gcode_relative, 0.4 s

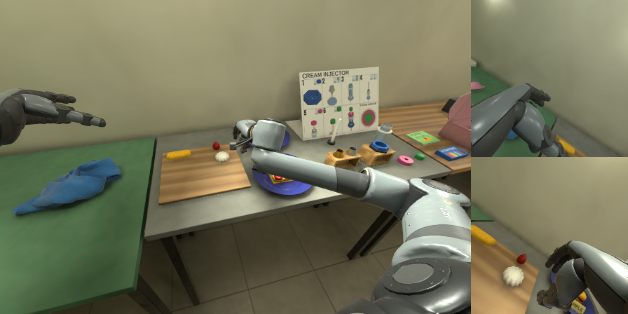R 641 -273 109, 39 -1 -92, 91 -15 39, 46, tips 17 16 123, 26 78 125, 6 78 125, -13 40 67. L 573 112 332, 49 -70 -52, -84 -55 -5, 96, tips 17 13 122, 29 -106 123, 6 -107 125, -18 -107 121. Base. Head -23 39. Camera 129 -34 502, 71 -31 -63, -40 -92 0

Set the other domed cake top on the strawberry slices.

T1 G91 G1 X55.3 Y76.5 Z-1.0 A0.0 B3.0 C0.2 S45.8
